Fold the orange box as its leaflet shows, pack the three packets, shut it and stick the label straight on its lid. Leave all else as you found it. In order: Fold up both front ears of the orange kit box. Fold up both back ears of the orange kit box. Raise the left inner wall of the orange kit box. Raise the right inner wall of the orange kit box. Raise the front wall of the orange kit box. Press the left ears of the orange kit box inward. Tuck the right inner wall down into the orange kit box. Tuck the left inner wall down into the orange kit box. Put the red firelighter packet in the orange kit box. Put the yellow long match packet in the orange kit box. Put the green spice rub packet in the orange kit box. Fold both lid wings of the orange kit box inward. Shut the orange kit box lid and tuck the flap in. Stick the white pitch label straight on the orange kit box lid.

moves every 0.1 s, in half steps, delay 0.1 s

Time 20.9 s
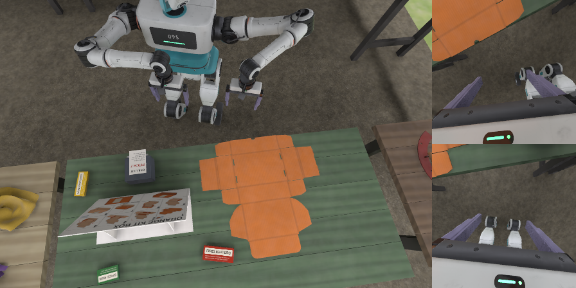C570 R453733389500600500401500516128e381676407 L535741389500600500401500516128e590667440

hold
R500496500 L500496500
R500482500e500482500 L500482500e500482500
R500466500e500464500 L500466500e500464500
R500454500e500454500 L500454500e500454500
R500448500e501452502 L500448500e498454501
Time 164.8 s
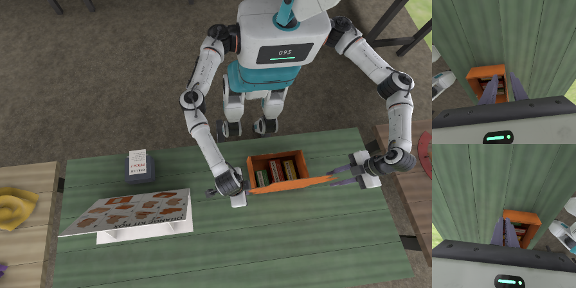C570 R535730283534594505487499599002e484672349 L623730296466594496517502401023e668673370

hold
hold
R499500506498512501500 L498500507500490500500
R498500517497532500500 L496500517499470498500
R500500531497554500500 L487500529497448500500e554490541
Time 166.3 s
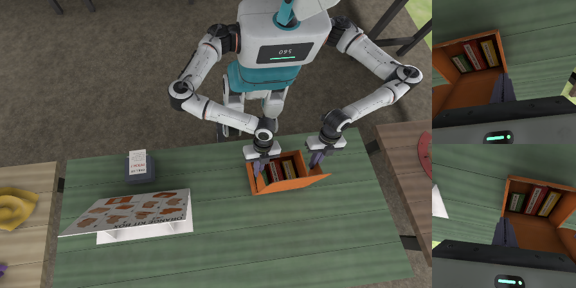C570 R549730301504593465599500513002e475665353 L605730309505594465599500515002e669665371

R496530524456512494500 L494530524456490494500
R490542526445502493500e476526509 L499542527445500491500
R491542523444498495500e494526502 L499544524445502491500
R494536515455496499500e508536494 L500538518454504491500
R496530508463496499500e524520488 L503534513462504492500
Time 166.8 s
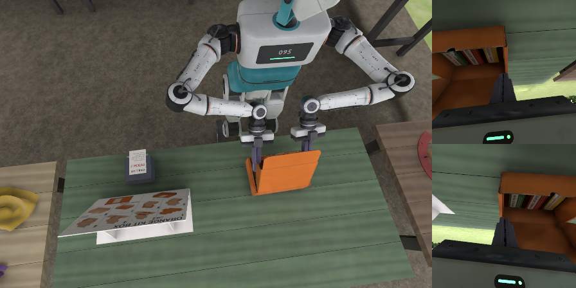C570 R548740307508568427600497508002e471670354 L603739315513568428598503520002e667672370

R498520507474498500500e530498486 L501522507475504495500
Re525490490 L500510503
hold
L500502500
hold
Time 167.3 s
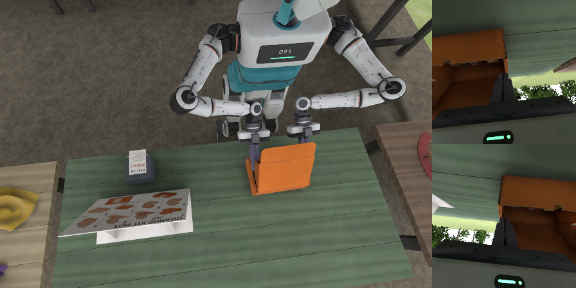C570 R548743309510556418599497510002e476671352 L604742316513556418598503517002e665678369

hold
L500502500500500500540
R499500498500502500500 L500502500500500500540
L500502500500500500540
L500502500500500500540
L500500500500500500528
hold
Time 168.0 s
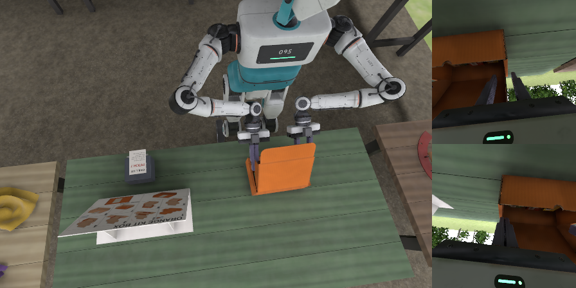C570 R548743309510557418599497510002e475671352 L604743316513556418598503517042e665678369

hold
hold
L496496511503502500500
L487484544513508497500
L479468566528514490500
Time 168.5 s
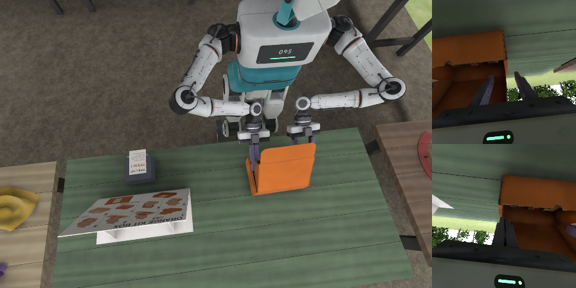C570 R548743309510557418599497510002e475671352 L603742317512557419599503517060e665678369

L479450553543524483500e515438509
L481436534556532480500e517420514
Re502506499 L476420530561542476500e510448510
L464406538556556474500e488416507
L458404543550570472500
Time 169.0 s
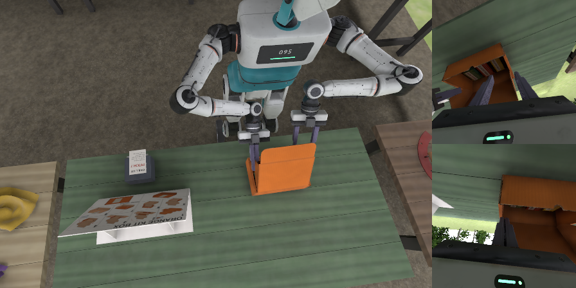C570 R548743309510557418599497510002e476671352 L598728330507583445598485489060e668664371

L455400537541578471500
L458410524533584470500
L461420503521590472500
L463432474511590475500
L465442438505582478500
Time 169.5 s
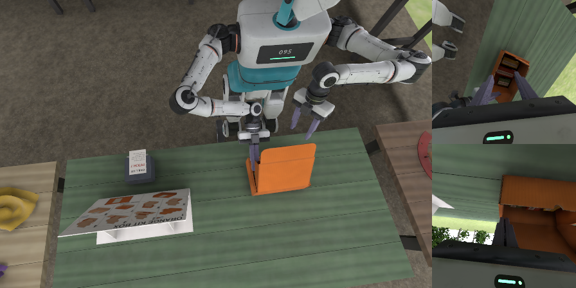C570 R548743309510557418599497510002e475671352 L587703337503596473557476421060e658646370

L467460410504560483500
L475480391501532492500
L485518403500510497500
L496560441500502500500
L502578483503500500500
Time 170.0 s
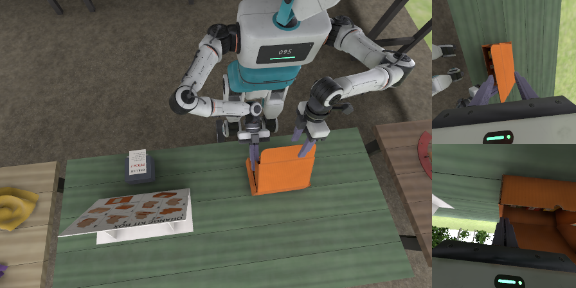C570 R548743309510557418599497510002e476671352 L579695315504597476513476404060e642645365

L500568516507500502500
L500572518510498502500
L499578511513496503500
L502574499514496501500
L501564486514498501500
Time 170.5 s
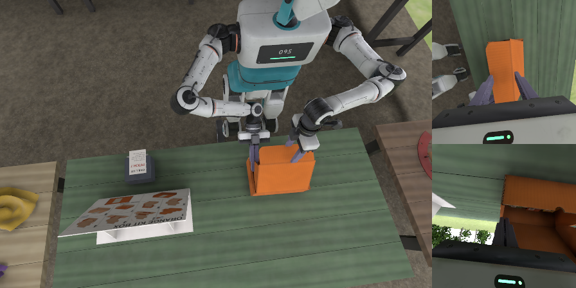C570 R547743308507556418600499508002e476671352 L578712318502599487513487402061e642655362

L502556477513498503500
L506566469515498503500
L507572468
L505560478507500502500
hold
